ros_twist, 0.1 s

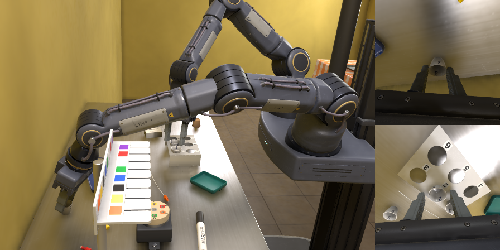R 480 50 60, 9 15 -98, -86 52 1, 47. L 737 384 34, 37 -8 -93, 21 98 0, 34. Base. Camera 463 1119 564, -2 -92 -39, -100 0 5

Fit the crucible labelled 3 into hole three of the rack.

right_twist: {linear: {x: 0.015, y: -0.007, z: 0.113}, angular: {x: 0.00, y: 0.00, z: -0.08}}
right_gripper: {position: 0.050}
left_twist: {linear: {x: -0.010, y: -0.013, z: 0.135}, angular: {x: -0.01, y: 0.02, z: -0.10}}
left_gripper: {position: 0.000}
cmd_vel: {linear: {x: 0.000, y: 0.000}, angular: {z: 0.00}}
